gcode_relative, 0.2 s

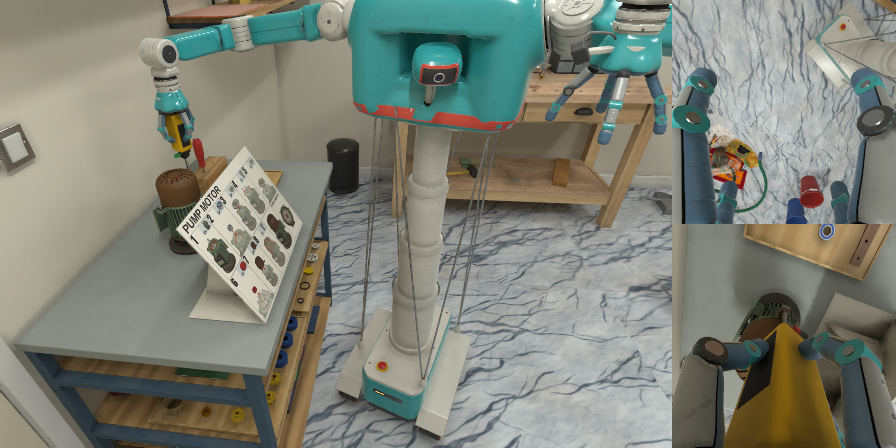R 346 -615 1131, 2 0 -100, 10 99 0, 35, tips 0 -25 121, 24 0 121, 0 24 121, -24 0 121. L 340 345 1304, 0 0 -100, 0 -100 0, 126, tips 0 73 123, 73 0 123, 0 -73 123, -73 0 123. Base. Camera 1059 257 1528, -73 -40 -56, -46 89 -3

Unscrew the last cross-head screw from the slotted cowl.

T1 G91 G1 X0.7 Y0.4 Z11.3 A0.0 B0.0 C0.0 S20.3
